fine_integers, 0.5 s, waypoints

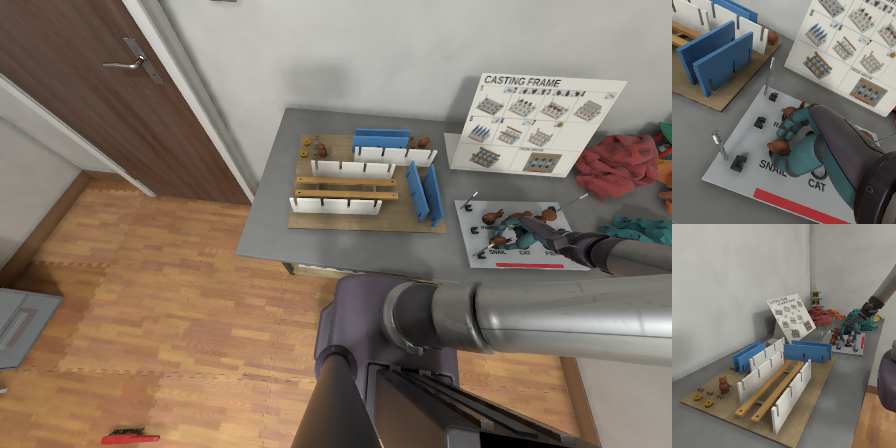R 329 -293 49, -2 30 -95, 100 9 0, 28, tips 15 25 125, 24 68 125, 6 69 126, -10 40 66, -21 39 59. Base. Camera 2 161 671, 44 6 -90, 14 -99 0
32855,-29281,4912,-19567,-21395,-3072,2815,1482,2528,12463,2408,6812,12535,628,6875,12563,-989,4030,6590,-2105,3930,5939,0,0,0

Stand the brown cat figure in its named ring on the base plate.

35178,-24335,11801,-19566,-21395,-3074,2843,1484,2540,12463,2406,6805,12537,622,6939,12565,-995,4028,6602,-2158,3938,5933,4,-8,6
